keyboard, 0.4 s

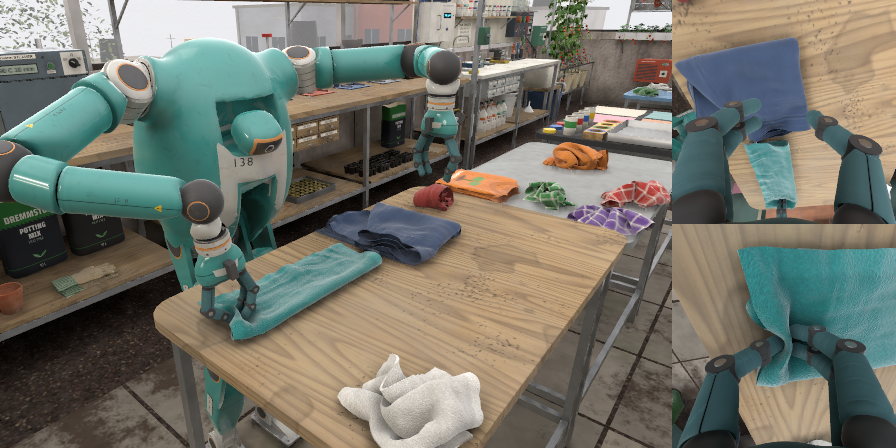R -192 498 742, 11 99 11, 70 -15 70, 5, tips 0 -9 140, 12 14 144, -12 13 144. L 231 335 1085, 0 100 1, 60 1 -80, 50, tips 0 34 146, 12 -33 147, -12 -33 147. Base. Camera 1317, 0 39 92, 100 1 0

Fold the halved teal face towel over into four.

R> d2 w2 i1 l1 z14 thumb 0 -8 3 index 0 5 2 middle 0 6 2
